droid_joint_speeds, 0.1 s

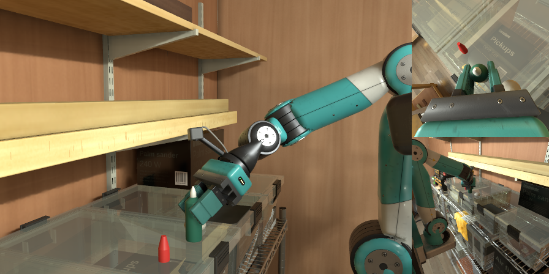R joints -2 -11 135 -41 14 -26, 547 76 212, 46 64 -61, 80 -60 -2, 29. Torso joints 927. Camera 295 678 413, 35 -93 -11, -93 -36 0

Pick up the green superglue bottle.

[-0.02, -0.02, 0.01, 0.04, 0.02, -0.02, 0.74, 0.000]
